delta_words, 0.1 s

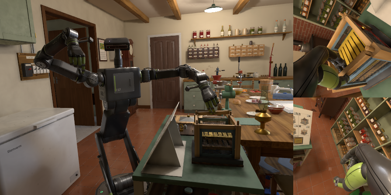R -335 27 1014, 0 100 0, 52 0 -86, 22, tips 15 21 124, 15 72 125, 6 43 74, -10 40 66, -21 39 60. L 370 291 1113, 38 92 -8, 23 0 97, 12, tips 15 -32 125, 24 -59 126, 7 -59 126, -10 -40 65, -21 -40 59. Base. Camera 514, -1 17 99, 100 4 0

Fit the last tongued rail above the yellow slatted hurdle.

R right 0 close 1t500500500i500500500m500500500r500500500l500500500 L right 1 down 7 close 3t500497500i499501499m500502499r500500500l500500500 B500500500
